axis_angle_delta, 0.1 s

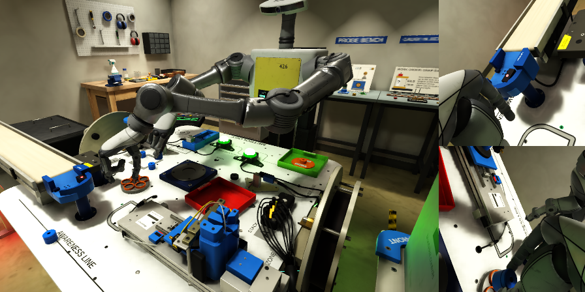R 681 -105 122, 19 -29 -94, 84 54 0, 12, tips 15 31 134, 17 70 135, 7 48 68, -11 47 60. L 838 -39 125, 0 0 -100, -88 47 0, 26, tips 14 -22 134, 16 -80 136, 7 -47 80, -11 -44 72. Base. Camera 1055 521 450, -67 -62 -40, -68 74 0

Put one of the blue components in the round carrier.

right position: 1.1 -1.2 -0.8; rotation: 0.01 0.01 1.00 4.0; gripper: 0.0; thumb: -0.1 1.2 -0.3; index: 0.1 -1.2 -0.4; middle: 0.0 0.0 0.0; ring: 0.0 0.0 0.0
left position: 0.0 0.0 0.0; gripper: 2.6; thumb: 0.1 -0.1 0.0; index: 0.0 0.0 0.0; middle: 0.0 0.0 0.0; ring: -0.1 0.0 0.0
base: 0.0 0.0 0.0
